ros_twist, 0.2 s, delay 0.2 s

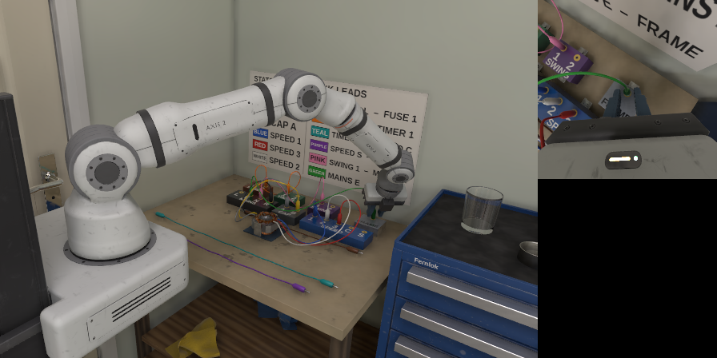R 772 -261 54, 42 34 -84, 62 -78 -1, 23. Base. Camera -376 -642 602, 78 52 -36, 56 -82 3

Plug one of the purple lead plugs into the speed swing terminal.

twist: {linear: {x: -0.065, y: -0.055, z: 0.116}, angular: {x: 0.00, y: 0.00, z: 0.00}}
gripper: {position: 0.023}
cmd_vel: {linear: {x: 0.000, y: 0.000}, angular: {z: 0.00}}
